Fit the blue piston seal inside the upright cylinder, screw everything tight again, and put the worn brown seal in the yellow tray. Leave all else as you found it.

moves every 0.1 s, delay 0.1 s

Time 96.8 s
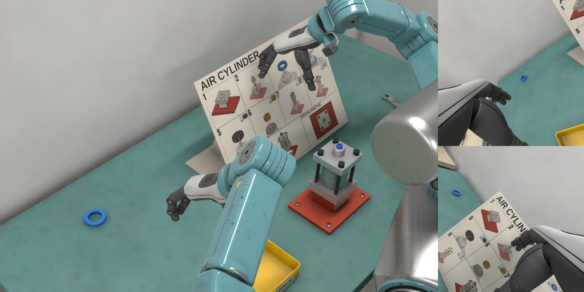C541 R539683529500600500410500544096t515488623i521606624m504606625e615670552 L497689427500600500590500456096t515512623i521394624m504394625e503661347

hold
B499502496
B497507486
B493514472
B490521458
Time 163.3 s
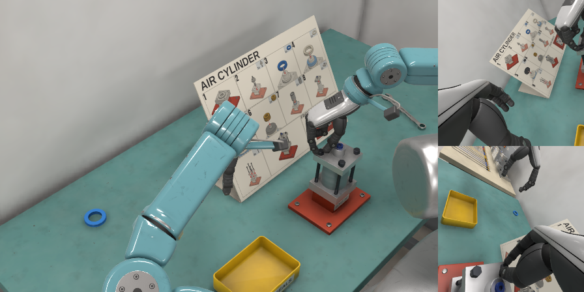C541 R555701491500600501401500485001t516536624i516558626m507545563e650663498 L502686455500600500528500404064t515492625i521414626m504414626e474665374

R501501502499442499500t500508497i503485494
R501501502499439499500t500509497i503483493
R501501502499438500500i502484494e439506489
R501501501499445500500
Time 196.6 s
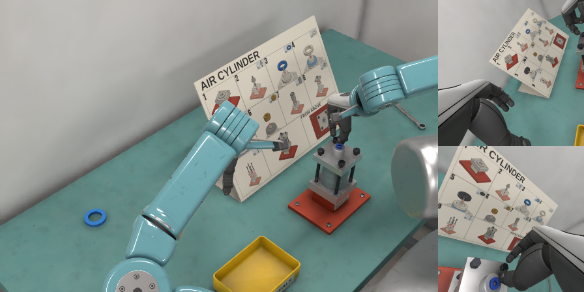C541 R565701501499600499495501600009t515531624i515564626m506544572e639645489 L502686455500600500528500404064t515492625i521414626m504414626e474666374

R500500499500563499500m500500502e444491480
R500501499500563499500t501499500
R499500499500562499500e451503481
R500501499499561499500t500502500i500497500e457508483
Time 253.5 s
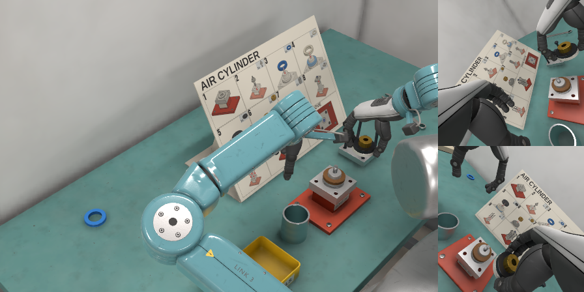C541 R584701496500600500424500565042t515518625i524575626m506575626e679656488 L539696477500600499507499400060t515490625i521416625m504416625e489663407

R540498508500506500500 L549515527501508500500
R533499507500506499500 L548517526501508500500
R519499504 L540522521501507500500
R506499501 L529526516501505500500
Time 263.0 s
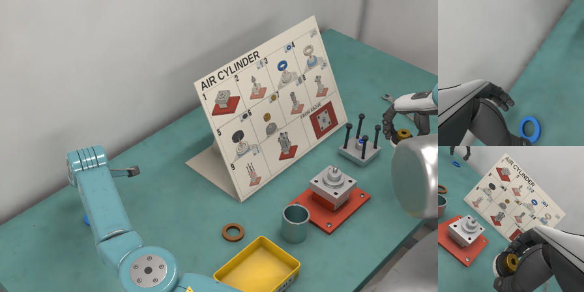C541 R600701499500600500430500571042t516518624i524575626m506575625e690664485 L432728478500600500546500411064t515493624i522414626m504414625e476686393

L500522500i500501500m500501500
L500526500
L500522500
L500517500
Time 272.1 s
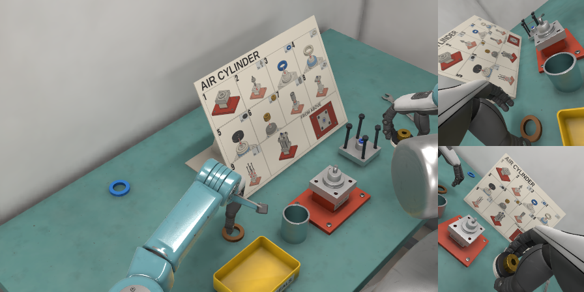C541 R600701499500600500430500571042t515518625i524575626m506575625e690664485 L509728468500600500482500402064t515492624i521414625m504414625e471688379

L502524500
L501524500
L500520500e500505499
L500515500
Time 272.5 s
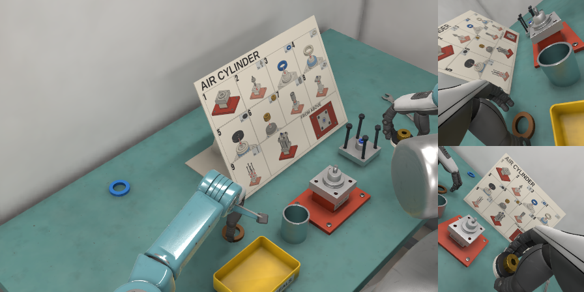C541 R600701499500600500430500571042t515518625i524575626m506575625e690664485 L509736468500600500483500402063t515492624i521414625m504414625e472692379

L500508500
L500504500
hold
hold
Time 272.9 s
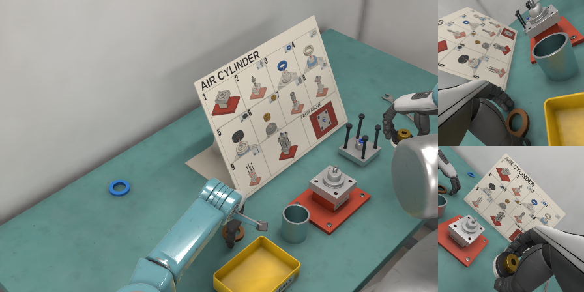C541 R600701499500600500430500571042t515518625i524575626m506575625e690664485 L509740468500600501483501402062t515492624i521414625m504415625e472693379

Lt500494500i500507500m500505500
Lt500488500i500512500m500511500
Lt500487500i500512500m500512500
Lt500498500i500501500m499500500
Lt501493500i500502500m500499500
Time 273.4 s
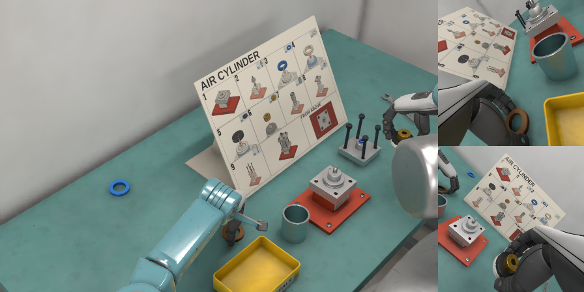C541 R600701499500600500430500571042t515518625i524575626m506575625e690664485 L509740468500600500483500402046t515485624i521425625m504424625e472693379

Lt501488498i500505499m500500499
Lt501486498i500507499m500503499
Lt501486498i500509499m500504500
Li500510499m500504500
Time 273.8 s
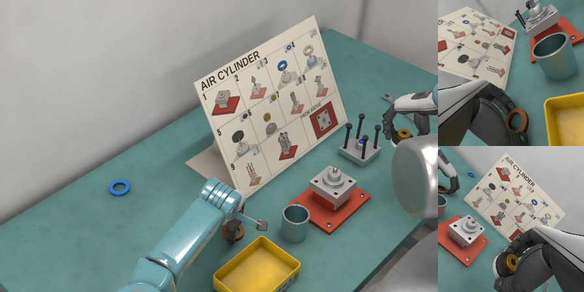C541 R600701499500600500430500571042t515518625i524575626m506575625e690664485 L509740468500600500483500402044t515482624i521424625m504423624e472693379

hold
hold
L500497500
L500492500
L500485500
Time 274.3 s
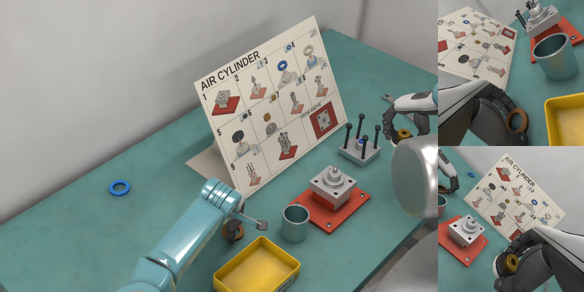C541 R600701499500600500430500571042t515518625i524575626m506575625e690664485 L509739468500600500483500401043t515483624i521425625m504424625e472692379

L501481497500502500500
L504475485500509500500
L508472470500517500500
L511478456500523500500
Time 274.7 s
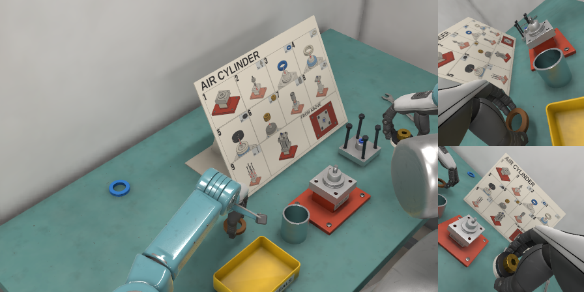C541 R600701499500600500430500571042t515518625i524575626m506575625e690664485 L511729462500600500471500404043t515483624i521425625m504424625e471688375

L513488448499526500500
L512495450499525500500
L511498456499522500500
L509500463499518499500
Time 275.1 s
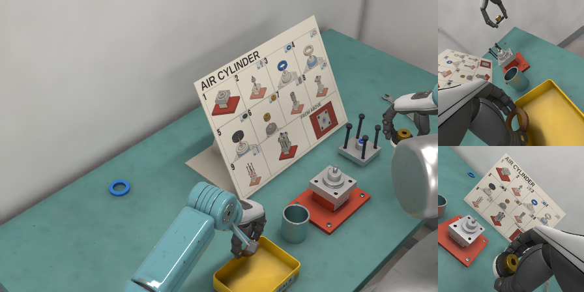C541 R600701499500600500430500571042t515518625i524575626m506575625e690664485 L516726444499600501443500418043t515483624i521425625m504424625e470688363

L507500471499514499500
Rt501514497i500493499m499493498 L504500484499508500500
L502500494
Le500496499
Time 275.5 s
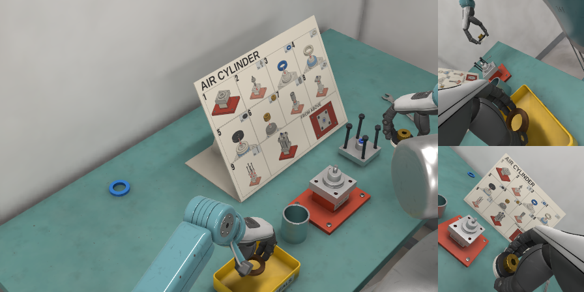C541 R600701499500600500430500571042t515518624i524575626m506575625e690664485 L519725434499600500430500428043t515483624i521425625m504424625e470688355

hold
hold
hold
L500512500
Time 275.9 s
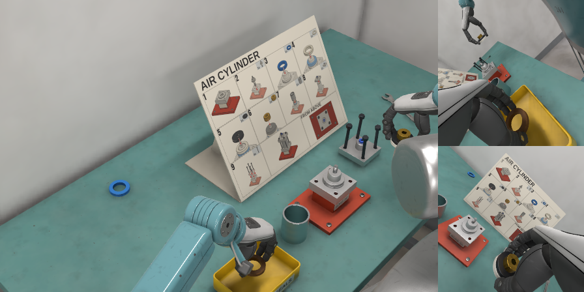C541 R600701499500600500430500571042t515518624i525575626m506575625e690664485 L519725434500600500430499428043t515483624i521425625m504424625e470687355

L500523500
L500527500
L500525500
L500520500
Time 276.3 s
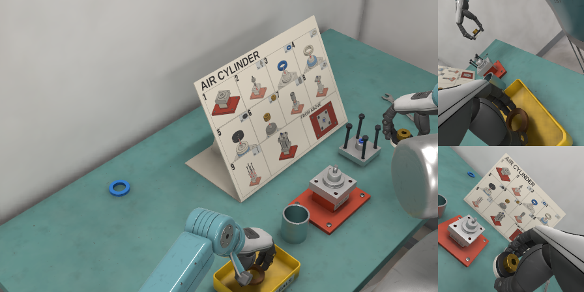C541 R600701499500600500430500571042t515518624i525575626m506575625e690664485 L519735434500600499430499428043t515483624i521425625m504424625e470691354

L500514500t501490499i499507499
L500507500t500497500i500503500m500501500
Lt500501500i500499500m500499500
Lt500501500i500498500m500498500
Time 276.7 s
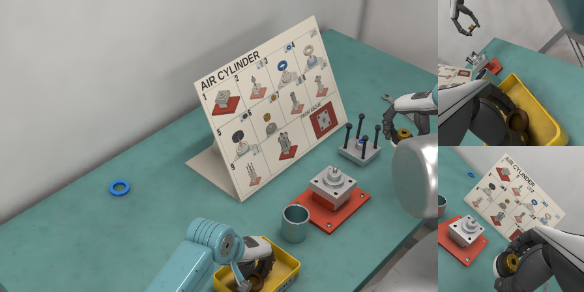C541 R600701499500600500430500571042t515518624i525575626m506575625e690664485 L519739434500600500430500428044t515484624i521425625m504424625e470692354

Lt500501500i500497500m500497500
Lt500502500i500497500m500497500
Lt500505500i500492500m500495500
Lt500506500i500490500m500494500
Lt500504500i500490500
